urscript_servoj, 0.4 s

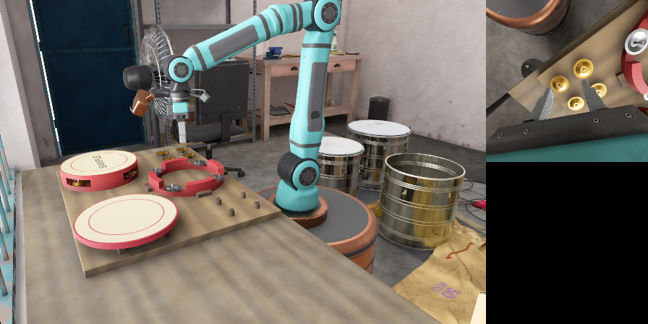R joints 7 -10 122 1 68 14, 528 -51 81, 0 1 -100, 37 93 1, 54. Camera 931 1053 424, -47 -81 -35, -87 50 0
servoj([0.1161, -0.1680, 2.1319, 0.0151, 1.1793, 0.2527])
rq_move(129)

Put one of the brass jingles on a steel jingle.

servoj([0.1545, -0.1511, 2.1619, 0.0054, 1.1319, 0.2160])
